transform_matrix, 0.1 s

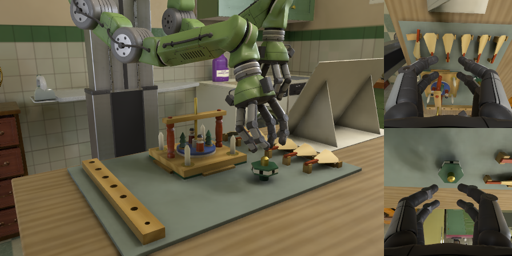R 652 51 103, 41 2 -91, -6 100 -1, 37, tips 18 -26 147, 18 27 147, -18 26 146, -18 -26 147. L 478 228 173, 0 -7 -100, 100 0 0, 38, tips 18 27 147, 18 -27 147, -18 -27 147, -18 27 147. Base. Camera 1112 -437 309, -82 52 -25, 54 84 -1
right matrix: -0.909 -0.063 0.413 0.652 -0.062 0.998 0.017 0.051 -0.413 -0.010 -0.911 0.103; gripper: 0.037; thumb: 0.018 -0.026 0.147; index: 0.018 0.027 0.147; middle: -0.018 0.026 0.146; ring: -0.018 -0.026 0.147
left matrix: -0.003 1.000 -0.001 0.478 0.998 0.003 -0.069 0.228 -0.069 -0.001 -0.998 0.173; gripper: 0.038; thumb: 0.018 0.027 0.147; index: 0.018 -0.027 0.147; middle: -0.018 -0.027 0.147; ring: -0.018 0.027 0.147
base: 0.000 0.000 0.000

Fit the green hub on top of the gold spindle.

right matrix: -0.904 -0.072 0.422 0.655 -0.064 0.997 0.032 0.059 -0.423 0.002 -0.906 0.091; middle: -0.018 0.027 0.146; ring: -0.018 -0.026 0.146
left matrix: -0.003 1.000 -0.002 0.478 0.998 0.003 -0.069 0.227 -0.069 -0.002 -0.998 0.173
